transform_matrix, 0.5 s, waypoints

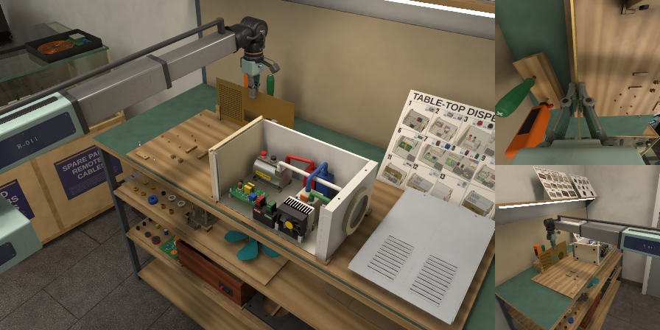R 970 -114 177, -1 0 -100, -100 1 1, 2. Base. Camera -33 -926 829, 61 52 -60, 63 -77 -2
matrix: -0.007 -1.000 -0.011 0.970 -1.000 0.007 -0.001 -0.114 0.001 0.011 -1.000 0.177; gripper: 0.002
base: 0.000 0.000 0.000

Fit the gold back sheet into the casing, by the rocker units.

matrix: -0.015 -1.000 -0.002 0.945 -1.000 0.015 0.002 -0.100 -0.002 0.002 -1.000 0.257; gripper: 0.000
